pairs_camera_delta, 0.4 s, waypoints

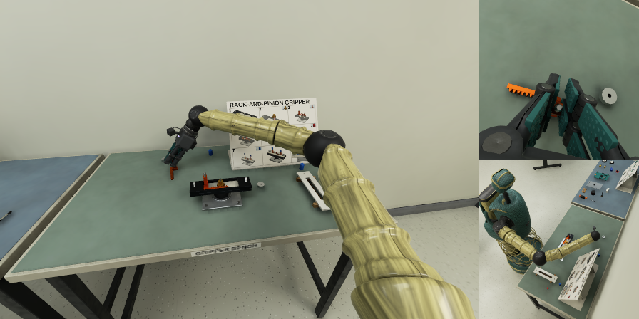R -297 4 824, -58 78 24, -32 -50 81, 11. Head -14 32. Camera 488, 0 -85 -53

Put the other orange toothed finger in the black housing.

position x=+0 y=-5 z=-4 rotation rx=+0.1 ry=+0.0 rz=+0.0 grip=-11
